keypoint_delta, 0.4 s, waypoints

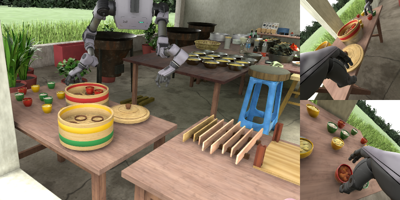R -542 644 1980, 0 100 0, -93 0 -38, 81, tips 15 -1 124, 25 94 126, 5 95 126, -11 40 66, -27 38 59. L 112 524 1695, -1 100 2, 98 0 22, 32, tips 15 -23 124, 23 -71 125, 5 -70 125, -11 -40 66, -27 -38 59. Base. Camera 711, 2 35 94, 100 -5 0

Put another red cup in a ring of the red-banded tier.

R501520500486501494513501505t500508500i499492500m500492500r500500500l500500500 L500500500505500501496500499t500500500i500500500m500499500r500500499l500500500 B500500500
